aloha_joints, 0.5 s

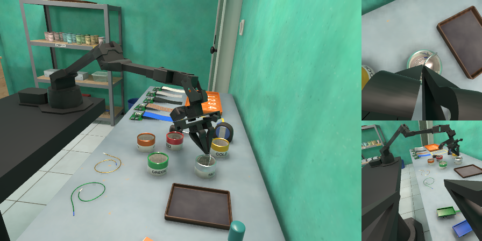R joints -1 -15 143 81 74 49, 307 -283 221, 14 95 -29, 99 -12 9, 66. L joints 24 60 31 11 63 155, 663 161 70, 32 -33 -89, -72 -69 -1, 1. Camera 624 -410 407, -6 91 -40, 99 10 7
[0.423, 1.050, 0.543, 0.190, 1.107, 2.706, 0.02, -0.026, -0.257, 2.491, 1.407, 1.295, 0.855, 1.00]

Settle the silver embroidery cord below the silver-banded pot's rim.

[0.422, 1.101, 0.491, 0.182, 1.112, 2.715, 0.01, -0.026, -0.257, 2.491, 1.407, 1.295, 0.855, 1.00]
